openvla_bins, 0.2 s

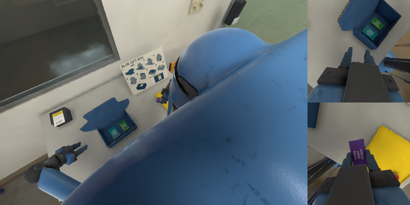R 71 -22 905, -31 47 83, 25 -80 55, 43. L -438 267 687, 22 -12 97, 93 31 -17, 39. Base. Head -49 62. Camera 922, 0 -47 -88

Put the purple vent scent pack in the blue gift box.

95 128 116 126 136 134 92 128 128 128 128 128 128 105 128 128 128 128 128
